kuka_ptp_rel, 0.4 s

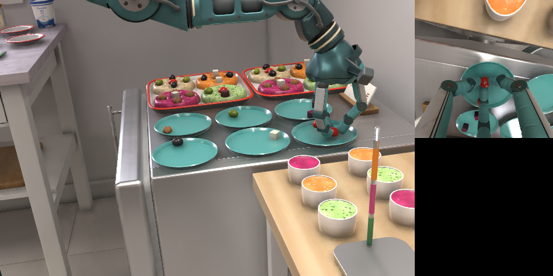R joints -9 58 31 -12 -51 -162, 713 86 876, 0 0 -100, -100 8 0, 15, tips 0 -16 152, 16 9 152, -12 7 152. Torso joints 662. Base. Camera 601 -752 1235, -14 90 -41, 99 11 -8

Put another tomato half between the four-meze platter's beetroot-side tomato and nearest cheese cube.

PTP_REL {A1 -0.52, A2 -2.02, A3 8.41, A4 0.82, A5 -6.45, A6 -0.62}
GRIP(0.6)
